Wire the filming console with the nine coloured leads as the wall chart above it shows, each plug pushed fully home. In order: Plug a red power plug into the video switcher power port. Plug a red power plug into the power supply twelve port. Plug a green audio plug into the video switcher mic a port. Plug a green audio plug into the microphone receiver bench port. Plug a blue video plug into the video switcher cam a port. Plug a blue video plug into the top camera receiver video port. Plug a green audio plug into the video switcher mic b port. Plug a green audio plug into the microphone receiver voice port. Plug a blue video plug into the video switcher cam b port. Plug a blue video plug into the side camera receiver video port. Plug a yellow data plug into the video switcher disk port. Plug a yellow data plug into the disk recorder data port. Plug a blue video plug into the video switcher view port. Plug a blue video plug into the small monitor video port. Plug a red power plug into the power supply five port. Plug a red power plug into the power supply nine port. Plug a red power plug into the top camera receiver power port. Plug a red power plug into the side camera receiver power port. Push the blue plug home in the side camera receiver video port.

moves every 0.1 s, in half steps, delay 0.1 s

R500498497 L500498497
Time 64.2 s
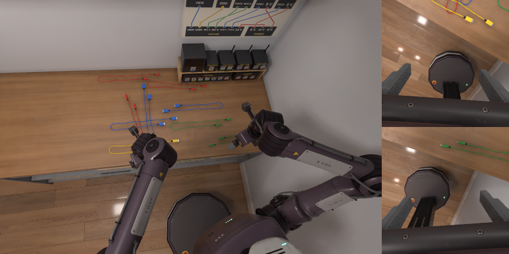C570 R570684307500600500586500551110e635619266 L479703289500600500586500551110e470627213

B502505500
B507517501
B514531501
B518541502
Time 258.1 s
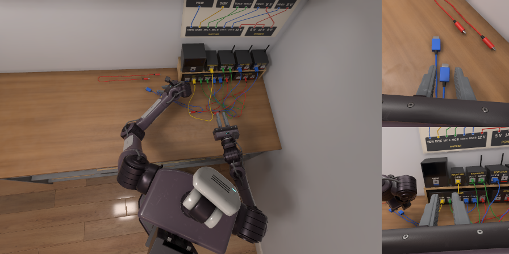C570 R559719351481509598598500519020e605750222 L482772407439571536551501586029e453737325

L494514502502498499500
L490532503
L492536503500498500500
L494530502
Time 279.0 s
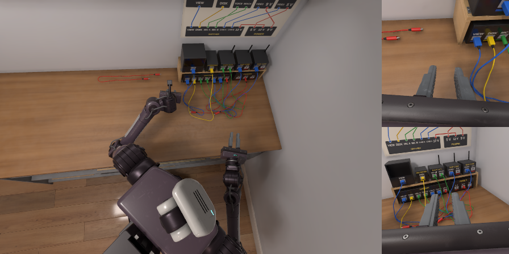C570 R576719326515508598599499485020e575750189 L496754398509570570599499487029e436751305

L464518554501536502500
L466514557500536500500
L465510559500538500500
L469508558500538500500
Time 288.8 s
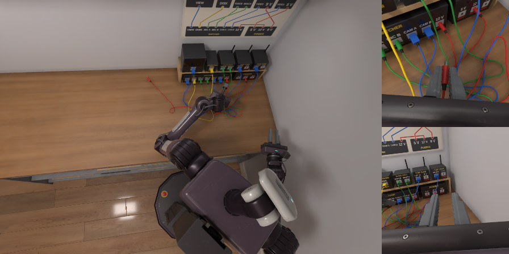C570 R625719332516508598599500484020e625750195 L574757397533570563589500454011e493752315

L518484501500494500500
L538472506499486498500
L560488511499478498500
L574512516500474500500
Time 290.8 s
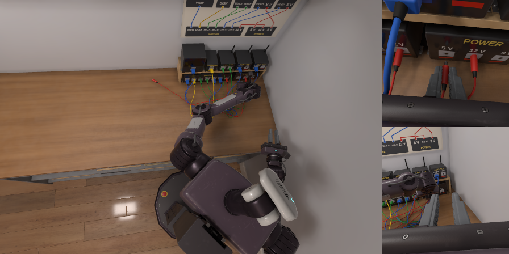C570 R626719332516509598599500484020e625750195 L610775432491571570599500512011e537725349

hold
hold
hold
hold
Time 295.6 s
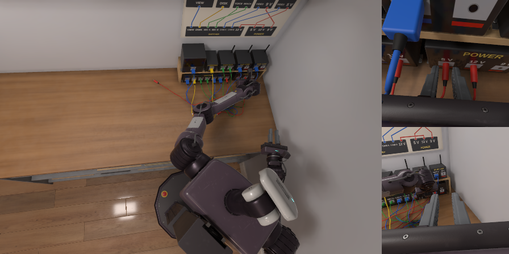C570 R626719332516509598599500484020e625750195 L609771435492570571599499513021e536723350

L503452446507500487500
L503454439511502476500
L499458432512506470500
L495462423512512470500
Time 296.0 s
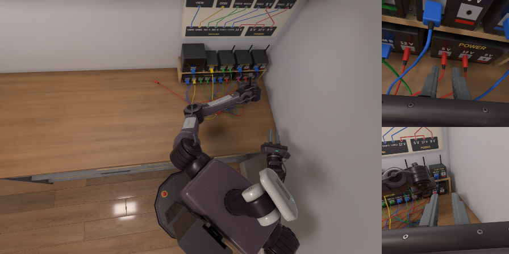C570 R626719332515509598599500485020e625750195 L610762422504565575598482510021e522729350

L488462420513518474500
L476458427515526483500
L464458442515530493500
L458460460514532502500
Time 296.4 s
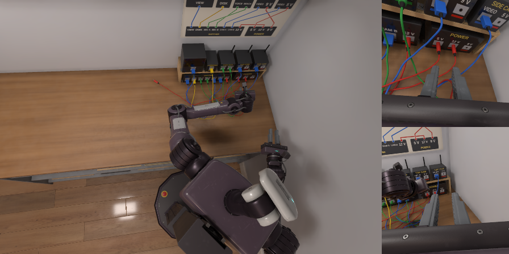C570 R626719332515508598599500485020e625750195 L605753406526555579595470490021e501729349

L458464472515534506500
L458466480516534510500e420464499
L461470483518532513500
L463470486518530513500
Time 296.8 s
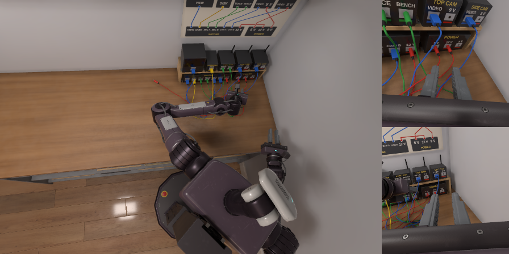C570 R625719332515508598599499485020e625750195 L596746402542548577591479463021e483721349

L466474489517528515500
L467474491517526515500
L473478491517524512500
L478482492515518509500
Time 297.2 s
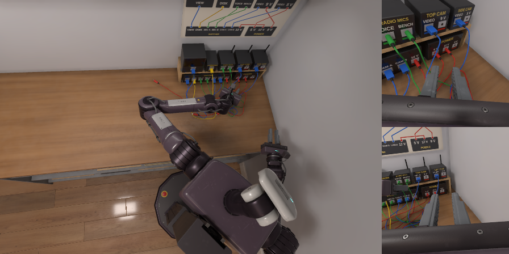C570 R625719332515508598599499484020e625750195 L589740400553544573582495444021e471708348

L485488494509512508500
hold
hold
hold
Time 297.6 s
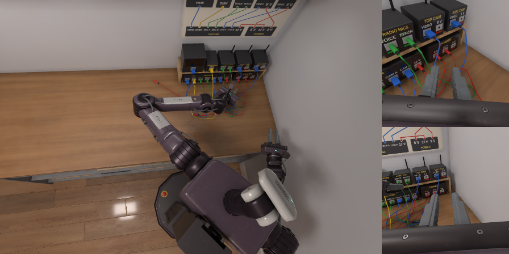C570 R626719332516509598599500484020e625750195 L587739399555543572579500439021e468703348

L499498498502500499500
hold
L499498496
hold
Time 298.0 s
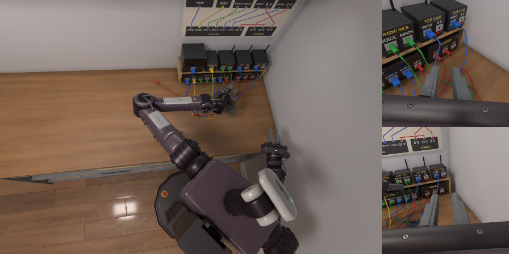C570 R625719332516509598599499484020e625750195 L587739399555542572579500439021e468703348

R502502499499500498500
R511516501495498491500e498500501
R528542506491496479500e496500498
R547572508482492468500e495502497
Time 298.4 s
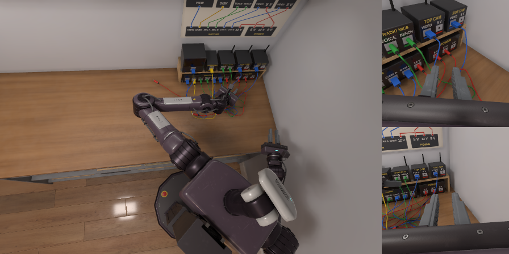C570 R628724333515511598599491486020e624750195 L587739399555542572579500439021e468703348

R565602505475488459500e493502498
R578624492471484457500e492502496
R580634475469482461500e491502495
R571628461470480468500e492502496
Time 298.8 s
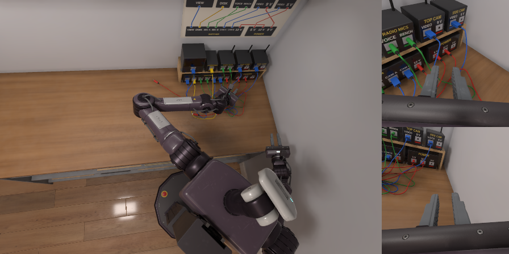C570 R644750332510528596591460502020e622750193 L587739399555542572579500439021e468703348

R557612452474480477500e493502498
R541584455482484487500e493500498
R524550469488490494500e497500500
R509520485e500500503
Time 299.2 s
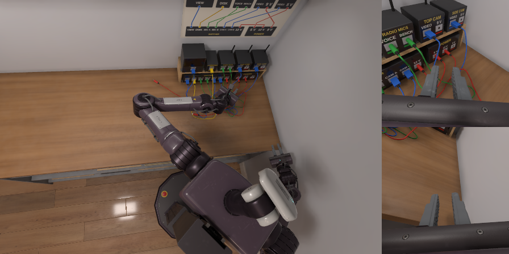C570 R654769324502540591585450520020e621750192 L587739399555542572579500439021e468703348

hold
hold
hold
hold
R503482500
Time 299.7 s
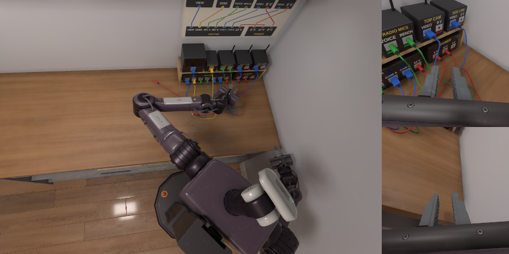C570 R654769323502541591585451520020e621751192 L587739399555542572579500439021e468703348

R504464502502500499500
R504450502
R502444499
R500450497
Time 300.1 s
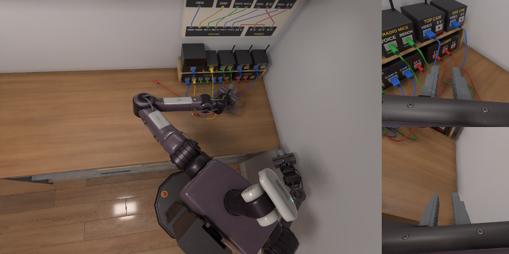C570 R655760324502541591584450520020e624750193 L587739399555542572579500439021e468703348

R499460498
R499478498
hold
hold
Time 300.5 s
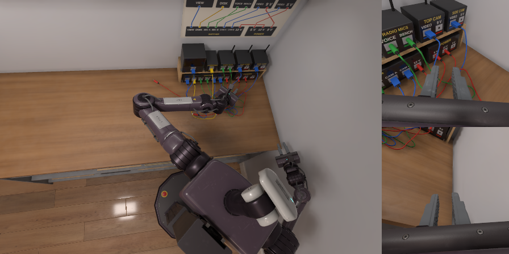C570 R655755324502541591584450520020e626749194 L587739399555542572579500439021e468703348

hold
B500500503
R500498497 B500499509
B500498517
B500498524
B500497530
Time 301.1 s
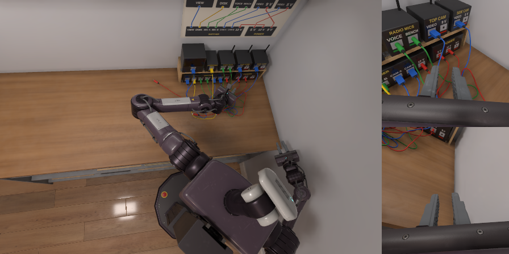C570 R652755328499541591584450523020e628749197 L582739400553542574581500442021e463703344

B501496535
B501496541
B501496547
B500495553
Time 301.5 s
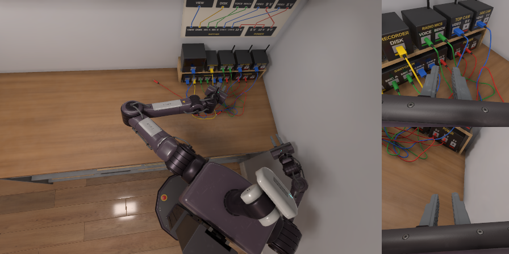C570 R643755339488541591580450533020e634749207 L564739403544542579588500452021e452703332

B500494558
B501494563
B501494567
B501493571
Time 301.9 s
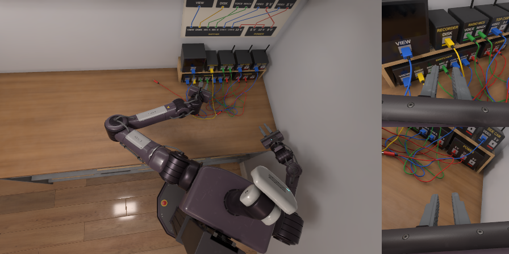C570 R625754354472541587573450547020e641749224 L536739402528542586595500469021e439703312

B501493574
B501493577
B501493579
B501492581
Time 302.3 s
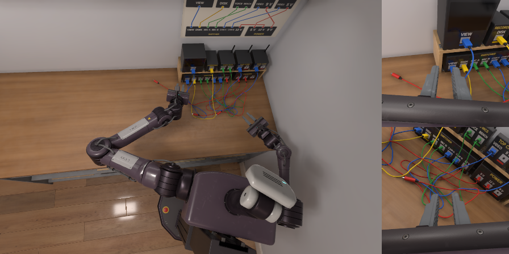C570 R599755369453541578560450562020e644749246 L501739395508542590600500491021e427703284

B502492582
B502492583
B501492583
B501492583
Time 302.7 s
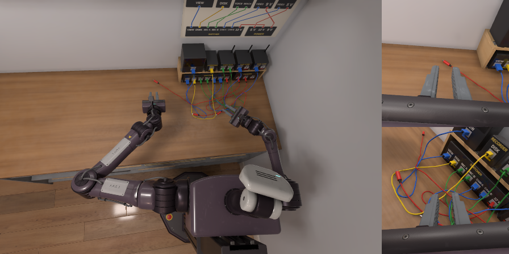C570 R568755377435541564543450576020e643749270 L466739378485542589599500517021e423703252

B501492582
B501493581
B501493579
B501493576
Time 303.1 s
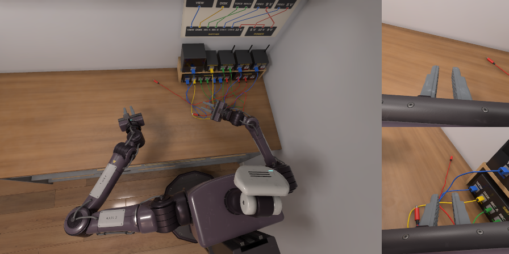C570 R535755377421541545522450584020e635749292 L437739353463542583591500541021e426703220

B501493572
B501493568
B501493565
B501494561
